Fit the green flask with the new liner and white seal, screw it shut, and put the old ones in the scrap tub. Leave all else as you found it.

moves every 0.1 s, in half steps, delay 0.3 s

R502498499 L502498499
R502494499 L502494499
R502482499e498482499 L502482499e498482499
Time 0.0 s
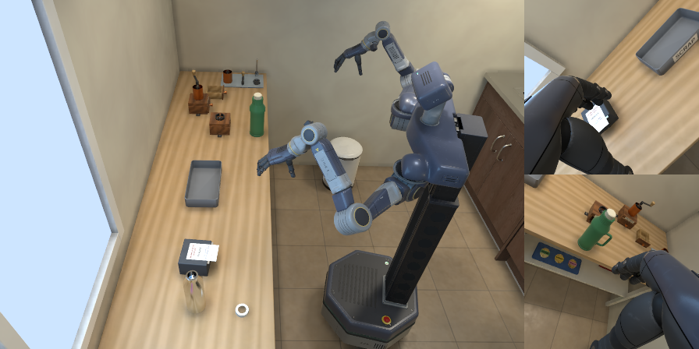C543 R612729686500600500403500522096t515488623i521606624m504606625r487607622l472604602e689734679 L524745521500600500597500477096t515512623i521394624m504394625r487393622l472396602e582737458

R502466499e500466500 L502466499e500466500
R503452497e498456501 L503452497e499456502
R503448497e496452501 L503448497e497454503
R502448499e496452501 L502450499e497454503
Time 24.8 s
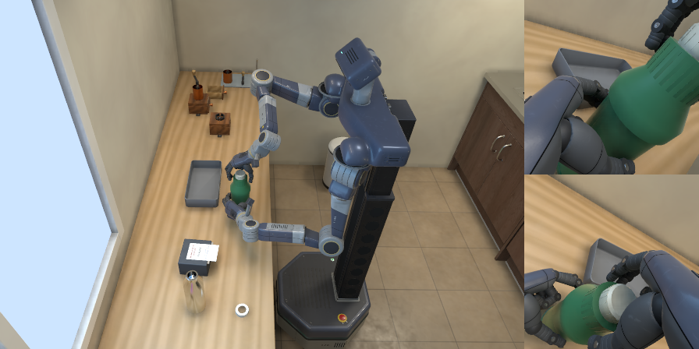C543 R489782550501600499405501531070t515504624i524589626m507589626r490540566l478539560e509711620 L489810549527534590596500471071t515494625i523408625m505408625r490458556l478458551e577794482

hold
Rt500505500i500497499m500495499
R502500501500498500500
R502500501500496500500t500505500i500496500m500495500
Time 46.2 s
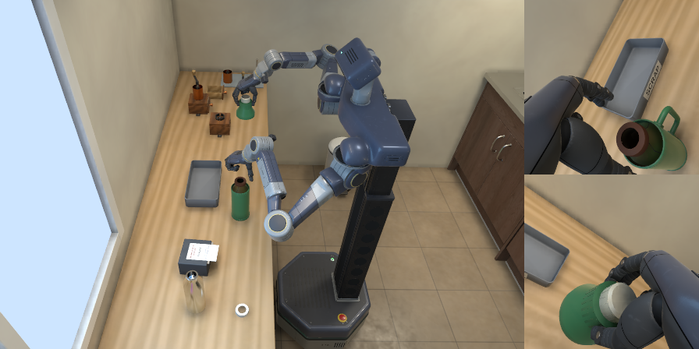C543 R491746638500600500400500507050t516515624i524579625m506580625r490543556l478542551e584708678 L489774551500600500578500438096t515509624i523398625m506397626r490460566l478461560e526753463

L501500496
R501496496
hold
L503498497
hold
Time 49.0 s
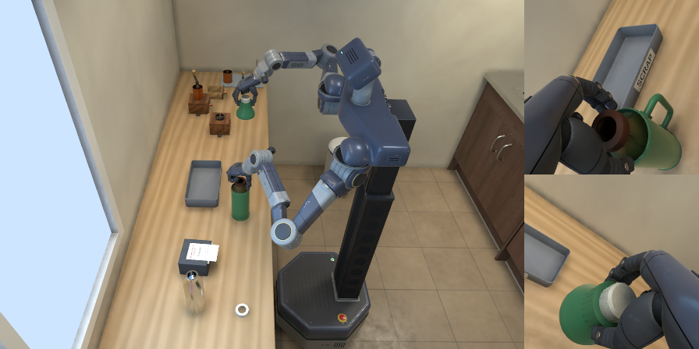C543 R491746638500600500400500507050t516515624i524579625m506580625r490543556l478542551e584708678 L489789550500600500578500438062t515491624i523415626m506415625r490460566l478461560e532762462

Lt500496500i500504500m500505500
L502498499500496500500t500496500i500505500m500505500
Lt500496500i500505500m500505500
L502498499500496500500t500496500i500505500m500505500
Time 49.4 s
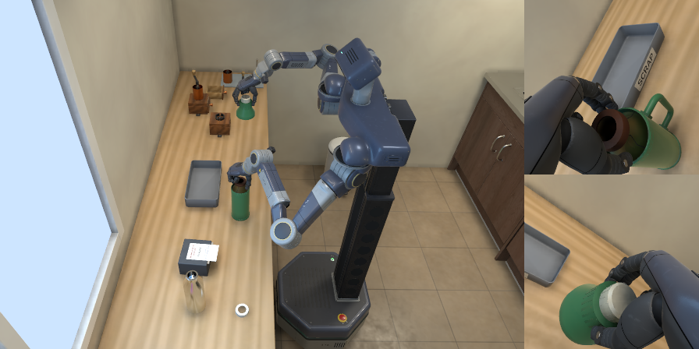C543 R491746638500600500400500507050t516515624i524579625m506580625r490543556l478542551e584708678 L489789550500600500579500439051t515486624i523419626m506420625r490460566l478461560e532761462

Lt500496500i500506500m500505500
L502500499500498500500t500496500i500506500m500505500
L502500499500496500500t500501500i500506500m500501500
Lt500494499i500502499m500503499r500500499l501500499
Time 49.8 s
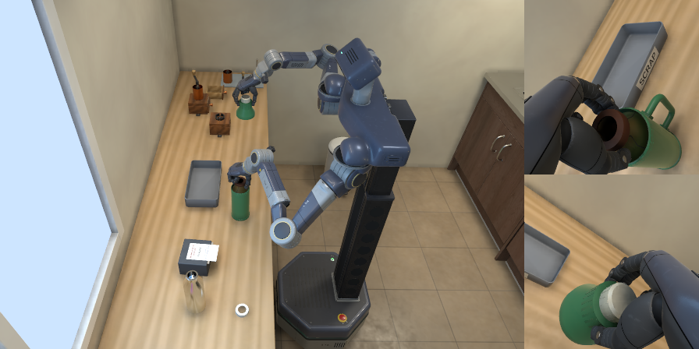C543 R491746638500600500400500507050t516515624i524579625m506580625r490543556l478542551e584708678 L489789550500600500581500442040t515481624i523425626m506426625r490460566l478461560e531761462

L502500499499498502500t501487498i500504499m500505498r500500497l501500497
L503498497499498502500t502481496i499506498m500508497
L503486497502500501500t501483496i499508498r500500497l501500497
L502470499502504501500t501483496i499509498m499510497r500500497l501500497
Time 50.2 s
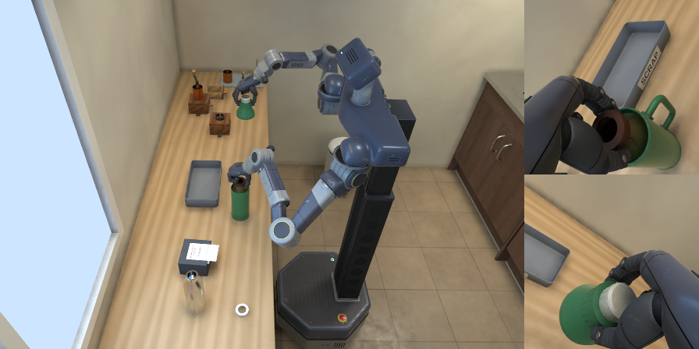C543 R491746638500600500400500507050t516515624i524579625m506580625r490543556l478542551e584708678 L489789550500600500582500443037t515481624i524429626m506429626r490460566l479461560e531762463

L502446499500506500500r500500497
L502424499500506500500r500500497l500500498e468454503
L502410499500506500500m500510497r500500497l500500498e465446505
L502406499e464444509
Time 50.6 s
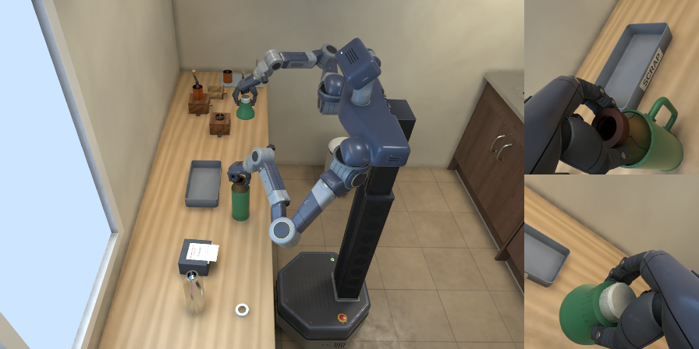C543 R491746638500600500400500507050t516515624i524579625m506580625r490543556l478542551e584708678 L489786550500600500582501443033t515477624i524429625m506429625r490460562l479461556e531761463

L502406499501504498500r500499498l500499498e466442511
L502406499501506498500
L502406499
L502408501r500499499l500499499
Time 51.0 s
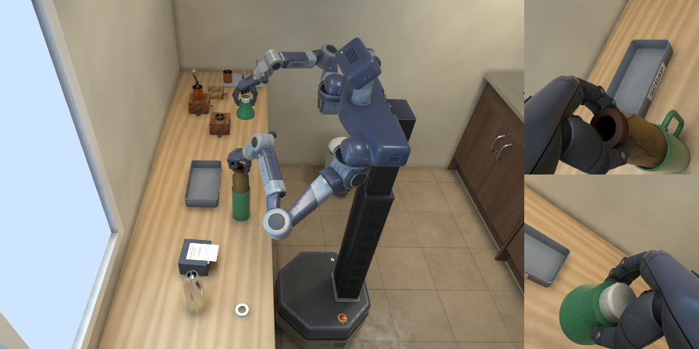C543 R491746638500600500400500507050t516515624i524579625m506580625r490543556l478542551e584708678 L489768550499600500580501440033t515477624i524429625m506429625r490460559l479461553e524750464

L493420509502496499500
L478434519505492497500
L456462539507484496500r499499499l500499499e478462542
L436488559510476494500e478478554
